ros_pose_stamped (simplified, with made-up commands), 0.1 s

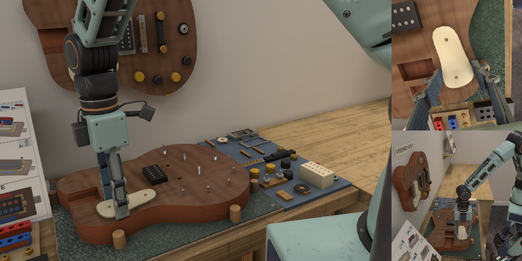R 333 384 75, 0 0 -100, -92 -40 0, 60. Base. Camera -209 281 412, 93 -11 -36, -13 -99 -5
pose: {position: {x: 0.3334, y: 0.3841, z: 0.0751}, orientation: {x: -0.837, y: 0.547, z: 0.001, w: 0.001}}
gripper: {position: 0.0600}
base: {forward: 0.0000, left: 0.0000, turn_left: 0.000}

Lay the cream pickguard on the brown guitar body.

pose: {position: {x: 0.3335, y: 0.3839, z: 0.0751}, orientation: {x: -0.837, y: 0.547, z: 0.001, w: 0.000}}
gripper: {position: 0.0722}
base: {forward: -0.0001, left: -0.0001, turn_left: 0.000}
